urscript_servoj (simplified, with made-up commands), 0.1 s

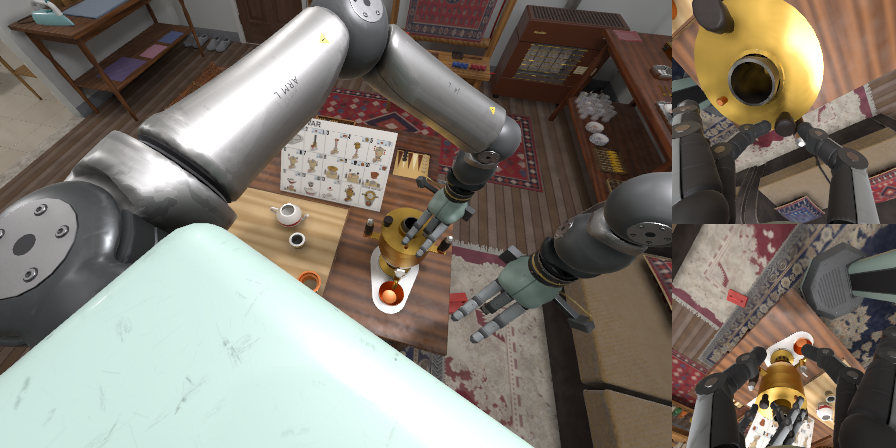R joints 106 32 -115 122 -70 3 18, 423 -140 341, -1 0 -100, -94 35 1, 40, tips 0 -30 145, 23 103 129, 0 28 147, -23 102 129. L joints 100 5 -126 81 -56 15 -27, 557 30 270, 0 0 -100, 97 -26 0, 30, tips 0 25 145, 23 -94 136, 0 -23 146, -23 -93 137. Torso joints 904. Base. Head 35 58. Camera 109 35 875, 43 31 -85, 57 -82 0
right: servoj([1.8476, 0.5653, -1.9994, 2.1333, -1.2133, 0.0573, 0.3160])
right: rq_move(174)
right: set_thumb([0.000, -0.030, 0.145])
right: set_index([0.023, 0.103, 0.129])
right: set_middle([0.000, 0.028, 0.147])
right: set_ring([-0.023, 0.102, 0.129])
left: servoj([1.7513, 0.0858, -2.2058, 1.4187, -0.9812, 0.2672, -0.4787])
left: rq_move(194)
left: set_thumb([0.000, 0.025, 0.145])
left: set_index([0.023, -0.094, 0.136])
left: set_middle([0.000, -0.023, 0.146])
left: set_ring([-0.023, -0.093, 0.137])
set_torso([0.904])
set_base([0.000, 0.000, 0.0000])
set_head([0.6100, 1.0129])

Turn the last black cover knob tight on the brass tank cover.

right: rq_move(172)
right: set_index([0.023, 0.102, 0.129])
right: set_middle([0.000, 0.028, 0.146])
left: servoj([1.7100, 0.1181, -2.1170, 1.4066, -1.0636, 0.2189, -0.1347])
left: set_thumb([0.000, 0.026, 0.145])
left: set_index([0.023, -0.100, 0.130])
left: set_ring([-0.023, -0.102, 0.130])
set_base([0.000, 0.000, -0.0003])
